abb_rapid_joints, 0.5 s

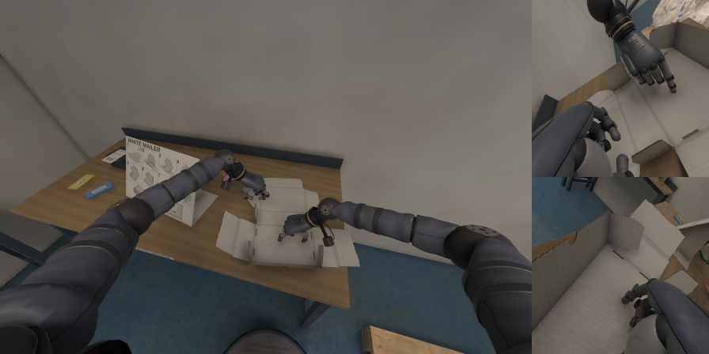R joints 64 33 -97 84 101 -41 -56, 478 -65 816, 1 -1 -100, -4 100 -1, 52, tips 15 3 124, 15 97 125, 6 44 74, -10 41 65, -21 39 59. L joints 60 26 -65 65 93 -67 -60, 595 95 905, 0 0 -100, -8 100 0, 10, tips 17 -29 106, 18 -64 107, 6 -43 73, -10 -40 65, -21 -39 59. Torso joints 765. Base. Head 6 43. Camera 127 6 1482, 72 7 -69, 10 -100 0
T_ROB_R: MoveAbsJ [64.0,33.4,-97.3,84.1,101.1,-40.7,-55.8], vmax, fine, tool0;
T_ROB_R: g_MoveTo 52.2;
T_ROB_R: Set_thumb [14.8,3.3,124.2];
T_ROB_R: Set_index [15.1,97.1,124.8];
T_ROB_R: Set_middle [6.1,43.8,73.6];
T_ROB_R: Set_ring [-9.6,40.8,65.1];
T_ROB_R: Set_little [-21.5,39.1,59.0];
T_ROB_L: MoveAbsJ [59.8,26.2,-64.6,64.6,92.7,-66.9,-59.6], vmax, fine, tool0;
T_ROB_L: g_MoveTo 9.5;
T_ROB_L: Set_thumb [17.4,-29.2,105.7];
T_ROB_L: Set_index [18.1,-63.9,106.7];
T_ROB_L: Set_middle [6.3,-43.5,73.4];
T_ROB_L: Set_ring [-9.9,-40.4,65.3];
T_ROB_L: Set_little [-21.4,-39.1,58.9];
Set_torso [765.1];
Set_base [0.0,0.0,0.0];
Set_head [5.7,43.5];

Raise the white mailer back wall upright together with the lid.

T_ROB_R: MoveAbsJ [63.1,31.9,-98.9,81.1,99.8,-40.8,-55.6], vmax, fine, tool0;
T_ROB_R: g_MoveTo 52.4;
T_ROB_R: Set_thumb [14.8,1.6,124.3];
T_ROB_R: Set_index [15.0,91.9,125.7];
T_ROB_R: Set_middle [6.1,43.8,73.7];
T_ROB_R: Set_ring [-9.6,40.8,64.7];
T_ROB_R: Set_little [-21.3,39.1,59.1];
T_ROB_L: MoveAbsJ [58.6,25.0,-64.4,61.8,92.7,-65.8,-62.2], vmax, fine, tool0;
T_ROB_L: g_MoveTo 9.1;
T_ROB_L: Set_thumb [17.3,-30.2,106.6];
T_ROB_L: Set_index [17.0,-63.7,107.5];
T_ROB_L: Set_middle [6.3,-43.4,74.8];
T_ROB_L: Set_ring [-9.9,-40.5,66.8];
T_ROB_L: Set_little [-21.5,-39.1,60.1];
Set_torso [763.6];
